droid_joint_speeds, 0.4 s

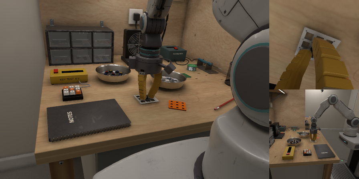R joints 5 47 100 34 -45, 495 -40 14, -3 0 -100, 64 -76 -2, 10. Torso joints 412. Camera -53 231 316, 84 -35 -42, -35 -93 7

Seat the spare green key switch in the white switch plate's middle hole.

[0.01, 0.03, -0.04, 0.01, -0.01, 0.92, 0.000]
